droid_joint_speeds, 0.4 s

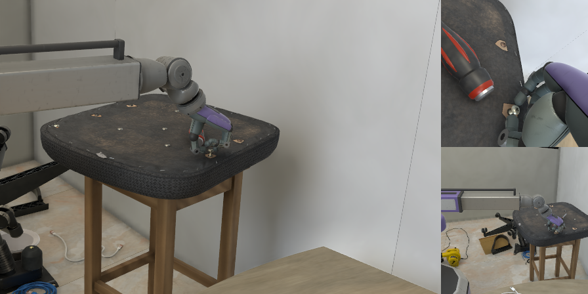R joints -56 88 293 -9 -52 16, 555 728 204, -1 0 -100, 73 68 0, 3, tips 18 32 104, 18 64 105, 7 36 86, -9 31 79, -18 32 70. Torso joints 431. Camera 964 -712 783, -24 90 -35, 96 28 7

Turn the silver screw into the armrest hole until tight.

[0.18, 0.00, 0.054, 1.19, -0.24, -2.60, 0.97, 0.000, 0.000, 0.000, 0.000, 0.000, 0.000, 0.000, 0.000, 0.000, 0.000, 0.000, 0.000, 0.000, 0.000, 0.000, 0.000]
